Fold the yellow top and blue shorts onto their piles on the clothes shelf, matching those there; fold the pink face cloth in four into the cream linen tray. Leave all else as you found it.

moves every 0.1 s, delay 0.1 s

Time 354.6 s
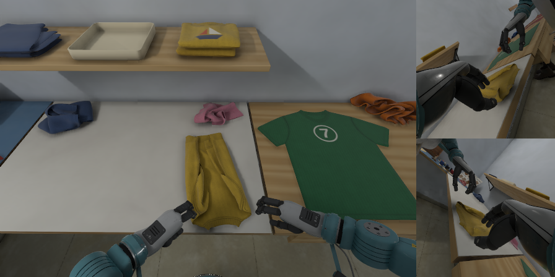C550 R541636295455585528428447545038t515520624i522573625m504574625e627575230 L485635290533587537442550435038t515479624i521427625m504427625e411602200 E500550

hold
R500500500500500499500t500503500i500498500m500497500 L500500500499500501500t500497500i500502500m500504500
R499500501499500497500t500504500i500496500m500496500 L500500501498500502500t500496500i500504500
R498499501497501496500m500496500 L500500502496500503500t500499500i500499500m500501500
R498499502496501495500i499500500m500500501 L501500502495500504500t500494499i500503499m500501499
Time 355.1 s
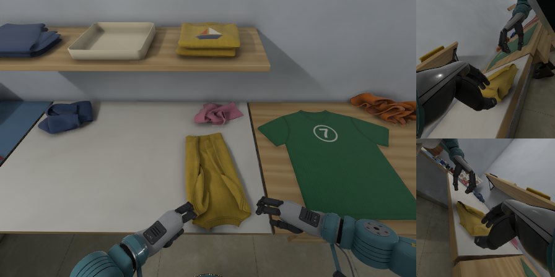C550 R541637295457586528427449546034t515523624i522571625m504571625e627574231 L485635290532587536441549435033t515477624i521429625m504430625e412602200 E500550

R497500502495502494500t501508499i499496500m500498500 L502501502495501505500t500499500i500501500m500501500
R496500503495502493500t500501500i499500500m500499500 L503501503494501506500t500496500i500502500m500502500
R496501504495502492500t501506499i500495499m500496499 L503502504493500506500t501491498i500506499m500504499
R496501505494502491500t500497501i501501500m500499500 L504502505493500506500t500501500i500500501m500501500
R494502505494502492500m500500501 L504503505493500506500i500499501
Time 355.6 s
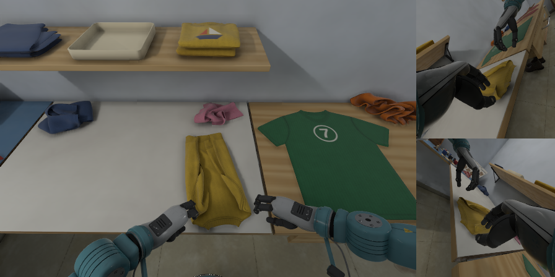C550 R539637296468592522424461552025t516528624i521568625m504568625e629567245 L486636291524593527437536431025t515471624i521432625m504432625e417606204 E500550

R493502505494502492500i500502501m500501501 L504503505493501506500m500498501
R491503505494502492500m500501500 L505504506493501506500
R491503507494502491500 L505504507494500506500
R490504508494502492500e488504523 L505505507493500506500
R490504508495502492500 L506506507493501506500e509507523
